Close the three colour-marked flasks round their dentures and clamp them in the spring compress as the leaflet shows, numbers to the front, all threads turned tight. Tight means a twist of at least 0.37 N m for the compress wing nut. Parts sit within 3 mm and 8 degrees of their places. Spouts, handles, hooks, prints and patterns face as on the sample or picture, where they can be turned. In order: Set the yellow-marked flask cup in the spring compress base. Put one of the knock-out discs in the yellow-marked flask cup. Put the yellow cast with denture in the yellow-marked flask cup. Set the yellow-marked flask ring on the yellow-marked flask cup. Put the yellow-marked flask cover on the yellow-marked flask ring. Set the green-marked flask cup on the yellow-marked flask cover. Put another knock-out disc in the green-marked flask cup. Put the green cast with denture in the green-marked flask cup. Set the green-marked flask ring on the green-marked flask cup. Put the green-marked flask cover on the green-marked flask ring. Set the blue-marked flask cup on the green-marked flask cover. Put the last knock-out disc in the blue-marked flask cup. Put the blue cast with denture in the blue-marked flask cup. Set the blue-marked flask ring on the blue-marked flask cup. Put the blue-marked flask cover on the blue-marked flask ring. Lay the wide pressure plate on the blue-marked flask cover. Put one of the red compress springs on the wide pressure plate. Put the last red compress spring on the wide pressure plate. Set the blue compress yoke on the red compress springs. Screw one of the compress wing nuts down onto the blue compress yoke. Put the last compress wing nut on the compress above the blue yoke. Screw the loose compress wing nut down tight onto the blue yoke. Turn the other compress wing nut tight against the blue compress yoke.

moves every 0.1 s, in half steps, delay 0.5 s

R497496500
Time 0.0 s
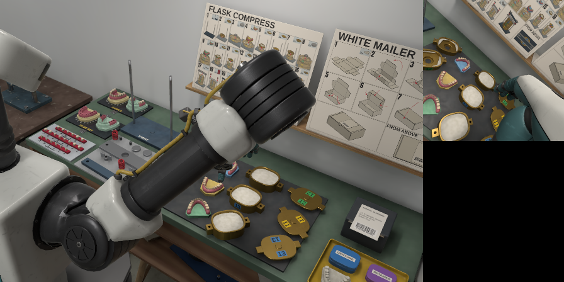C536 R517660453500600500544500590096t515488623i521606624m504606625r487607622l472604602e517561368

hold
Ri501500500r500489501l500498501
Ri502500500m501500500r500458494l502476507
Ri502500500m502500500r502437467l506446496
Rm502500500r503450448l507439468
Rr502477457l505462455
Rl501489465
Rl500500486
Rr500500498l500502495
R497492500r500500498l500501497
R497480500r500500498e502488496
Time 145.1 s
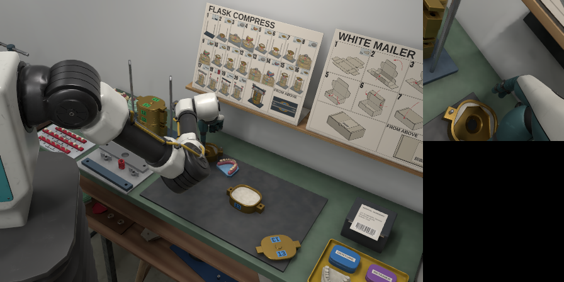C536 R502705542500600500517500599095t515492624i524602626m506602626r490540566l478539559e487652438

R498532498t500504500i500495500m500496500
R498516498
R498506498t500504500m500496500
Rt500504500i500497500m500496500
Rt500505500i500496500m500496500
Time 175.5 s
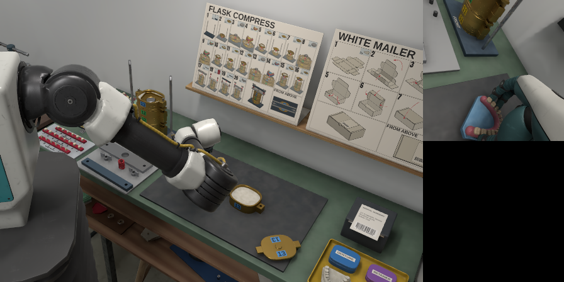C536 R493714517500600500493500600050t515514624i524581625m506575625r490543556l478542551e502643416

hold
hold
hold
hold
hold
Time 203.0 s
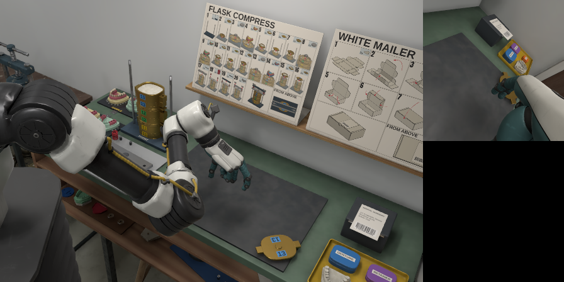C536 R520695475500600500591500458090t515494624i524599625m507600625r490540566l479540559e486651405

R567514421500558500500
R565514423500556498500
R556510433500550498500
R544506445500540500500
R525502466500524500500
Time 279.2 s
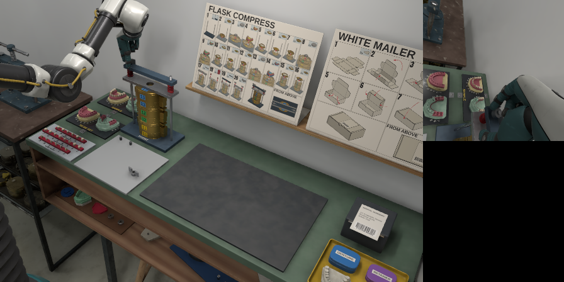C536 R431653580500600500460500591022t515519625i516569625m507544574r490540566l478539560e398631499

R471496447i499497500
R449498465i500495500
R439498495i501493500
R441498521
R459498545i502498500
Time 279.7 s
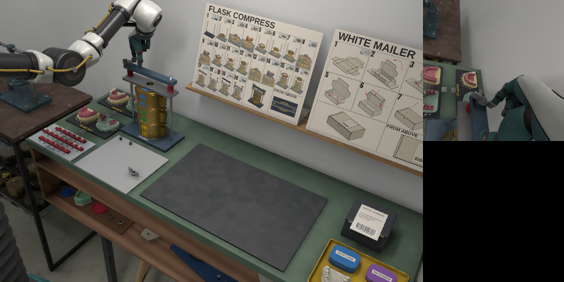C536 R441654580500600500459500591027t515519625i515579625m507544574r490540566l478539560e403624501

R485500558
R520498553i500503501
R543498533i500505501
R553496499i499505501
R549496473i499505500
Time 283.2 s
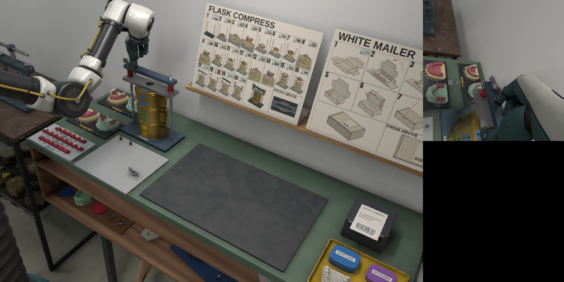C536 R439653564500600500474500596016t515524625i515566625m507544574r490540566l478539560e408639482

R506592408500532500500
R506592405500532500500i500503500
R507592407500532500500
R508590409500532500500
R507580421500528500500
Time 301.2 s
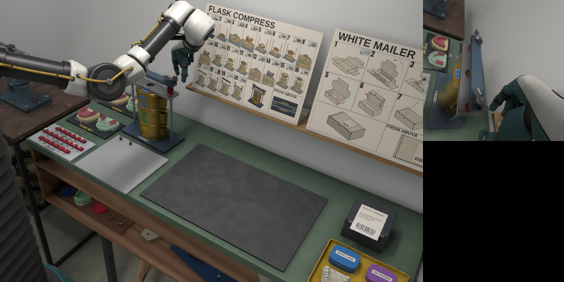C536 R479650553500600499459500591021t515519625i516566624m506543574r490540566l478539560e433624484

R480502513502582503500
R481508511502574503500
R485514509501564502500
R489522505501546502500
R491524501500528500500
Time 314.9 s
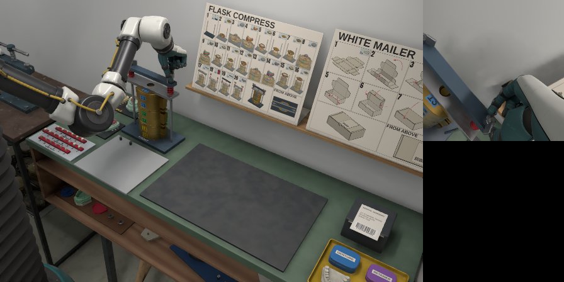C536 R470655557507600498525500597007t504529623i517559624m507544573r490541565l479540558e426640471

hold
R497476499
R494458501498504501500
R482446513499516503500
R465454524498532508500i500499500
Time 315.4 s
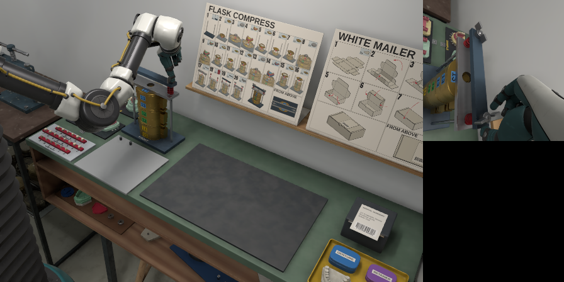C536 R471654557522597507468501595017t515525624i515569626m507544574r490540566l478539560e430635470

R449464536498548513500
R442476543499558514500
R438486547499562514500
R436492549501564513500
R435494547502564515500
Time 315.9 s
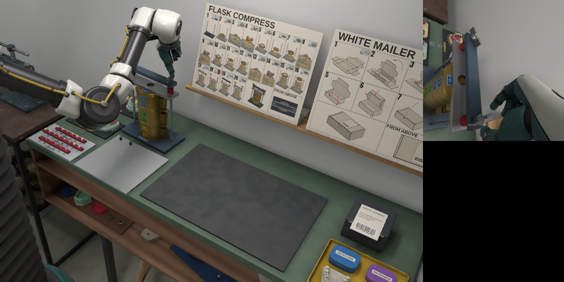C536 R470649558521598505471501596017t515525624i515569626m507544574r490540566l478539560e430634472

R436496544504564514500
R437498543507564515500
R436500541507562512500
R436508541509562511500
R438516540508560509500
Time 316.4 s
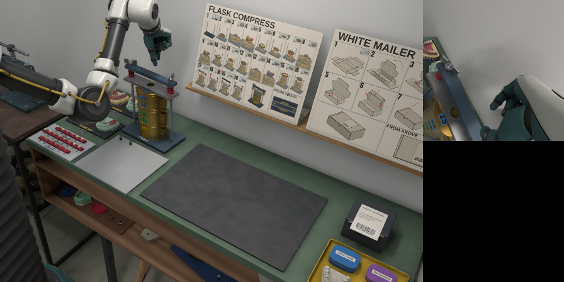C536 R457644567511599498515501599017t515524624i515569626m507544574r490540566l478539560e418642488

R448530534507552507500
R461538524508540505500
R475542513504524502500
R487538506503512501500
R496522500
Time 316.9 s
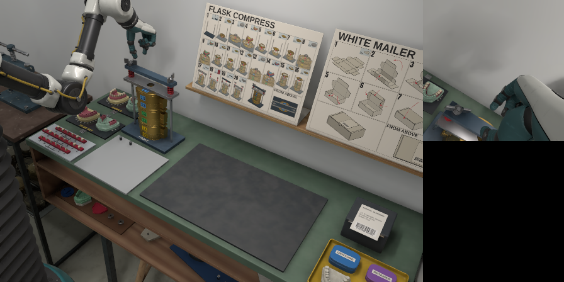C536 R442645578498600501562500578017t515524624i515569626m507544574r490540566l478539560e397647506

hold
hold
hold
R497494499501504502500t500504500i500495499
R499494498504510502500t501517496i502482495m500500498r500500498l501501498
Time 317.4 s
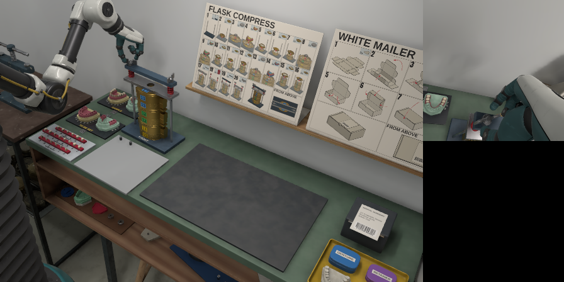C536 R434653584495600507582500557017t515524624i515569626m507544574r490540566l478539560e383651510

R499494498504514502500t500505499i501494499m499500500r499500500l501500500
R498496497503516501500t501517495i502484495m500500498r500500498l500501498
R496496498504526502500t499495502i499507502m500500501r500500501l500500501
R496496498509542504500t500494502i499509502
R496498498512556504500t500492502i499511503
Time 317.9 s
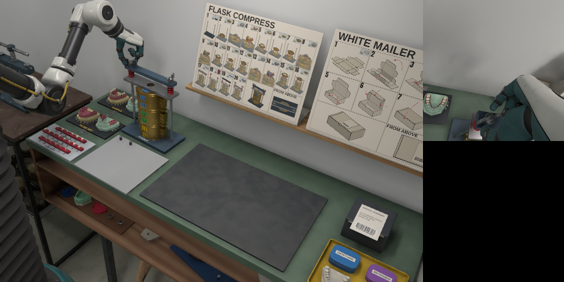C536 R434655584494600508583500556013t515527624i515566625m507544574r490540566l478539560e383652509

R496498498514562503500t500496501i499505501
R496498498515564502500t501499500i500499500
R493498497516564500500
R493498497516564500500t503501499i500498499
R495498499515566498500t505502500
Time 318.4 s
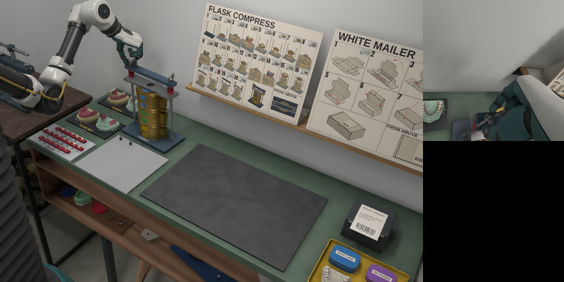C536 R434655584494599514593500536011t515528625i515566625m507544574r490540566l479539559e381651510

R493498497514566496500t508502500i499497499
R492498498513566494500t508503500i499496499
R493498497513558494500t507509499i500490498m500500498r500500499l500500499
R493498497509544495500t507515496i501484495m500500497r500500497l500500497
R493498497507530496500t508520495i502479494m500500497l501500497
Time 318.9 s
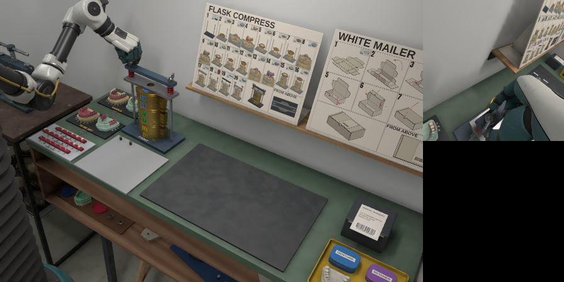C536 R434655584504596527599500486015t509526624i516568626m507544574r490540566l479539559e374650513

R495496499504524495500t508518495i502481494m500500497r500500497
R493496497504524495500t508519495i502482494m500500497r500500497l501501498
R493496497502524496500t508517496i501484495m500500497l501501498
R493498497503524498500t508516496i501485495m500500497r500500497l500500498
R493498500503522498500t508515497i501486496m500500497r500500497l500500498
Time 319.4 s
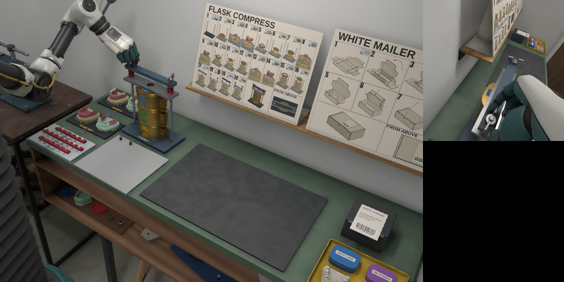C536 R434655584520593531584500445012t508528623i516566625m507544572r490540564l478539558e371646518

R492498498504524495500t508514497i501487497m500500497l500500498
R492498498504524495500t508513497i500488497m500500497r500501498l500501498
R497496499500498500500t508511498i500489497m500500497r500501498l500501498
Rt508512498m500501498
Rr499501499l500501499
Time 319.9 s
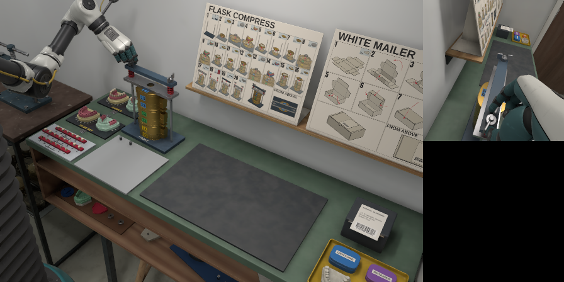C536 R434655584527592530573500432011t508528623i516564625m507544568r490540560l479540554e371644520

Rm500501499
hold
Rt506509498i500493498r500502499
R496496498501510497500t507506499i500495499
R495498496502520496500t506505499i499496499m500499502r500501501l500500501
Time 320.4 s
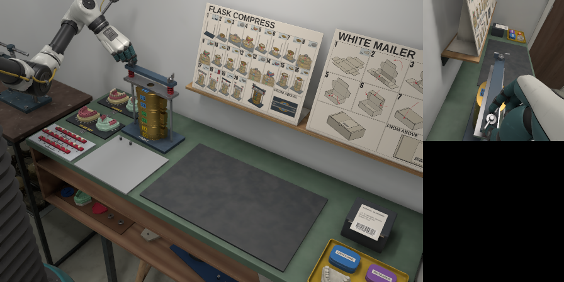C536 R434655584529591529571501429011t509529624i516564625m507545563r490541557l478541551e371643521

R493498497503526493500t506504500i499497500m500499503r500499502l501499502
R493498497504526495500t507504500i499498500m500499504r500499503l501499503
R493498497502520496500t507503500m500499504r500499503l501499503
Ri499498499m500500504r500499503l500499503
Rm500500504r500499503
Rt508502500r500499503l500499502
Rt508504500i499497499m500500502
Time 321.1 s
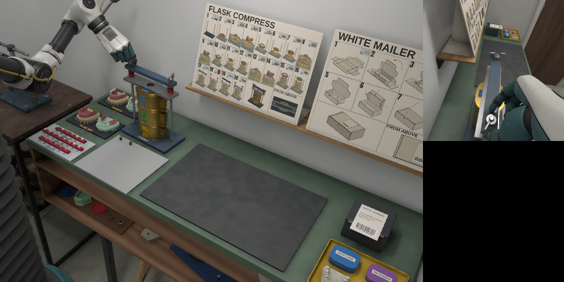C536 R434655584533590528564500423013t508527624i516565625m507544564r490542557l478541552e371641522

R495498496498494501500l501500501
R496498493496478505500t508502501i499500500m500500502r500500502l501500502
R498496492492452510500t507499501i498502500r500500502
R501488495487426513500t506498501i499503500m499500502r500500502l500500502
R505482497481406511500i499503500m499500502r500500502
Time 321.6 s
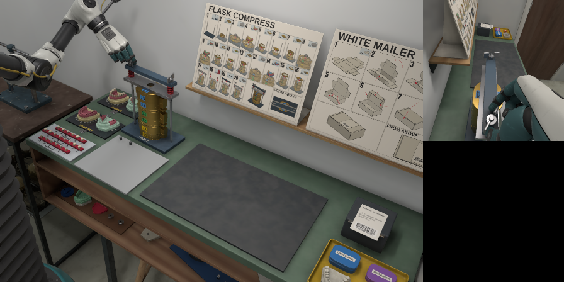C536 R434655584537589526558500419013t507527623i517566625m507544570r490541562l478540556e371640524

R506478499478396511500m500500502r500500501l500500501
R505478501475392506500
R502478503473390502500
R500480504475390497500
R499484505475390494500
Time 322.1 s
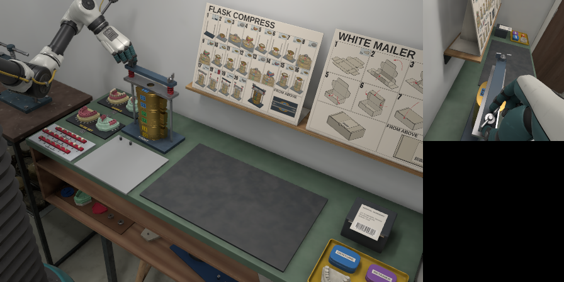C536 R433655583524592530578500437014t514526624i515567625m506544573r490540565l479539559e371645519

R498488504477390489500
R495490503479390485500
R494494501481390481500
R494496501485390479500
R493496500490390476500
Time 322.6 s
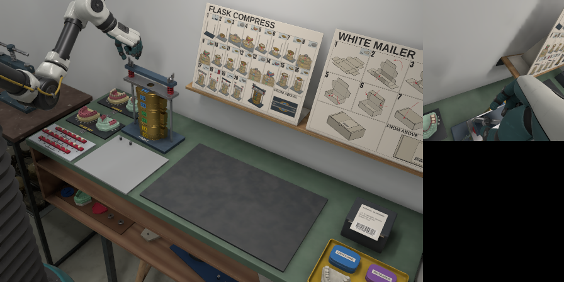C536 R434651584497598518598500519016t515525625i515569625m507544574r490540566l479539560e378649513

R492496498494392475500
R491498496499390475500
R492498495503390475500
R493498493509390476500
R495498491511392477500
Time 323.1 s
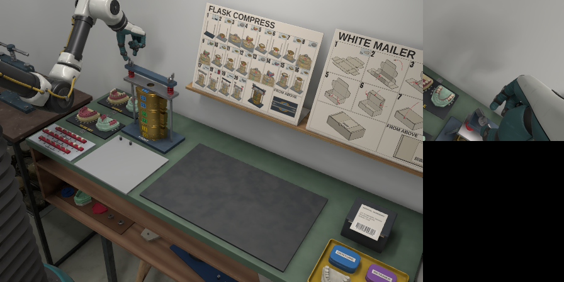C536 R434650584502600499547500588016t515525625i515569625m507544574r490540566l479539560e390649509

R496500490514396480500
R499502491515408486500
R500512493514424492500
R499526494512442493500
R498530497509462495500
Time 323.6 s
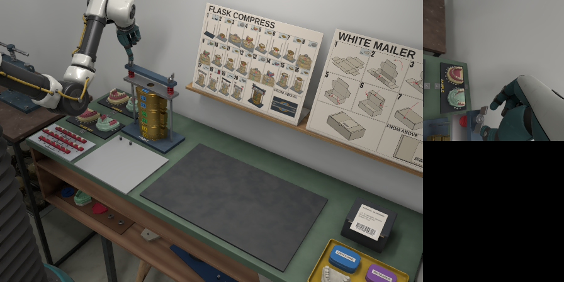C536 R433650584522597509462500592016t515525625i515569625m507544574r490540566l479539560e402647502

R496520498
hold
R498498497500500500500
hold
hold
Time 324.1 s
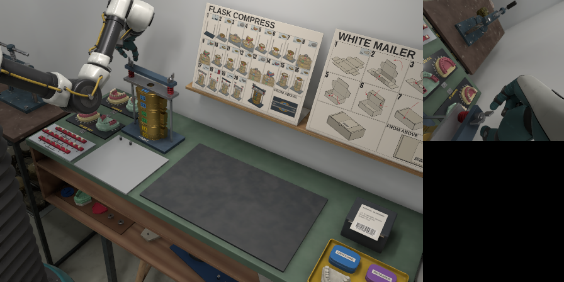C536 R434652583518592534411500546016t515525625i515569625m507544574r490540566l479539560e412642498

R497496499
hold
R496496500498502501500t500504499i500497499
R496496500498508501500t501513497i501489498m500500498r500500498l500500499
R495496503497512502500t500505499i500496499m500500499r499500500l501500500
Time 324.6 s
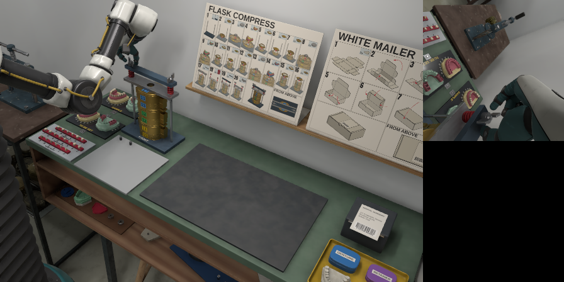C536 R433655583516591538408500539016t515525625i515569625m507544574r490540566l479539560e412642497

R496496500497516502500t501514496i502488497m500500498r500500498l500500498
R494496501495524503500t500496501i499504501m500500501r500500501l500500501
R493496500491544505500t500495501
R491496501488560507500t500493502i498506502
R492496502487568510500i499503501
R495494503488570512500i500501500
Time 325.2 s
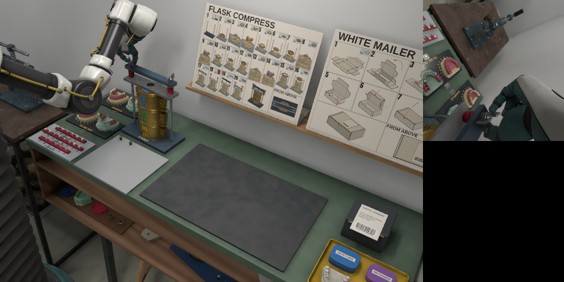C536 R434655583517592536409500542006t515532623i516562624m507544573r490540565l479539559e411643498

R498496504491570512500t505501500
R500496504493564511500t509503500
R499496503495548508500t511503499
R500496500496534505500t512504500i498501501
R499496498498528504500t513505500
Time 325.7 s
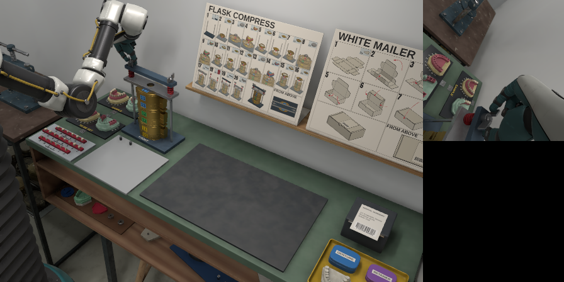C536 R433655584522595522430500571014t510525625i515565625m507544574r490540566l478539560e407646498

R499496498498526504500t509508499i499499500l501500499
R497496499497526502500t507514497i500491497m500500497r500500497l501500497
R497496499497526502500t506514497i500490497
R497496499498526504500t507510498i500492498m500500497r500500497l501500497
R500496500498526504500m500500497r500500497l501500497
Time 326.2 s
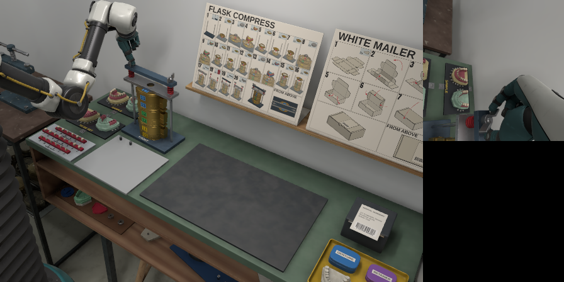C536 R433655584519598508466499594015t509524624i516565625m507544574r490540566l478539560e401649501

R500496500498526504500m500500497
R500496500498526504500m500500497r500500497l500500498
R499496498498526504500t508511498m500500497r500500497l500500498
R499496498499534505500
R500496500498550508500t509511498i499492498m500500497r500501498l500501498
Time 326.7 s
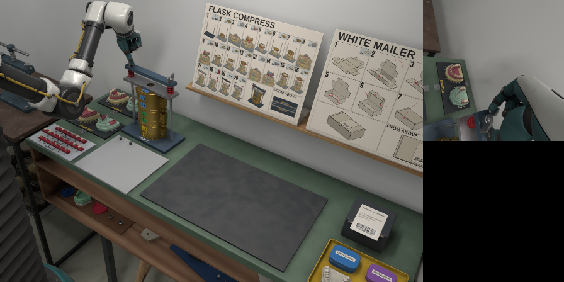C536 R433655584516599503484499599013t507527624i517565625m507544571r490540563l479539557e398650502

R502496499499556510500m500500497r500501498
R496496498501494497500
R496496498500472493500m500501498r500501499l500501499
hold
Rr499501499l500501499
